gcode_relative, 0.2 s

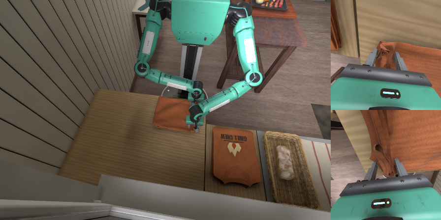R 438 80 828, -1 7 -100, 2 -100 -7, 52. L 623 87 826, 0 7 -100, 2 -100 -7, 51. Base. Camera 1129 -15 1871, -50 -10 -86, -17 98 -1

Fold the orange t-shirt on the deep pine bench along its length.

T1 G91 G1 X-0.6 Y9.3 Z0.1 A0.0 B0.0 C0.0 S49.4
T2 G91 G1 X0.0 Y9.4 Z-0.5 A0.0 B0.0 C0.0 S48.0
